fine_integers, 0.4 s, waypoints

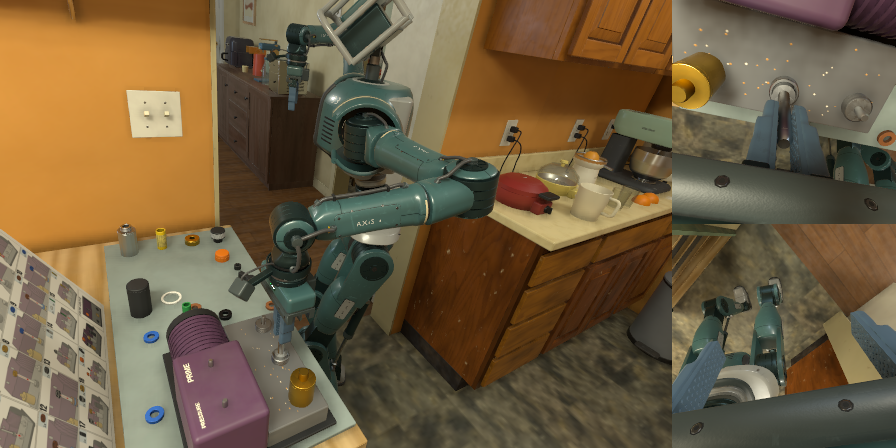R 252 -244 345, 0 0 -100, 0 -100 0, 110. L 180 592 126, 1 0 -100, 50 -86 0, 11. Base. Camera 157 1067 604, -8 -88 -47, -99 1 13
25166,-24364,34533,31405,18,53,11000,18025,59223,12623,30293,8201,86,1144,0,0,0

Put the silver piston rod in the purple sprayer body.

25187,-24338,34572,31404,17,53,11000,18024,59221,12621,30277,8192,79,2444,-3,3,0
